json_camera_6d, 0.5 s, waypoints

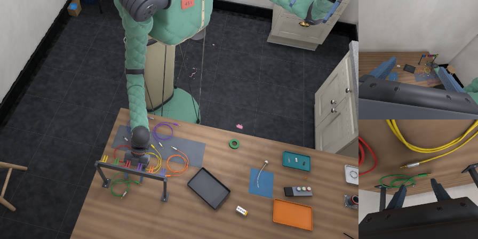R -214 273 1356, -18 95 26, 97 21 -7, 64. L 431 -361 951, -55 83 -4, -82 -53 22, 110. Camera 1358, 4 -50 -87
{"right": {"position": [-0.214, 0.273, 1.356], "rotation": [0.125, -0.237, 0.963, 0.975, 0.210, -0.075], "gripper": 0.064}, "left": {"position": [0.431, -0.361, 0.951], "rotation": [-0.158, -0.155, -0.975, -0.820, -0.529, 0.217], "gripper": 0.110}}

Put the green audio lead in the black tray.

{"right": {"position": [-0.252, 0.290, 1.348], "rotation": [0.125, -0.238, 0.963, 0.975, 0.210, -0.075], "gripper": 0.053}, "left": {"position": [0.430, -0.360, 0.951], "rotation": [-0.159, -0.155, -0.975, -0.820, -0.529, 0.218], "gripper": 0.110}}
